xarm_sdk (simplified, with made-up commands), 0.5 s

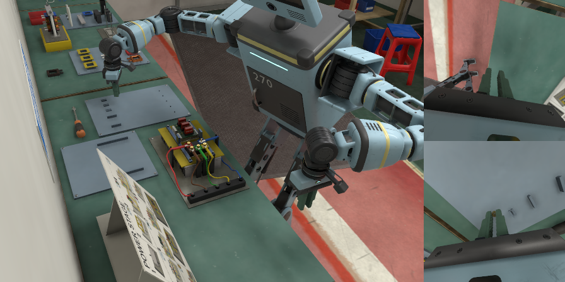R 445 -584 63, -1 -1 -100, 63 78 -1, 9. L 400 393 144, 1 0 -100, 96 -28 1, 15. Base. Camera 1088 751 911, -54 -59 -61, -76 65 3
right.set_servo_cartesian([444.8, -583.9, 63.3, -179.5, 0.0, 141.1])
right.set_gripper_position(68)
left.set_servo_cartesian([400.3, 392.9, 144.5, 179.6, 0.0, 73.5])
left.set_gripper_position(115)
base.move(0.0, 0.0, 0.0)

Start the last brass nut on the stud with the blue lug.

right.set_servo_cartesian([429.8, -447.3, 93.3, -179.8, -0.2, 167.8])
right.set_gripper_position(0)
left.set_servo_cartesian([400.3, 392.9, 144.2, 179.6, 0.0, 73.5])
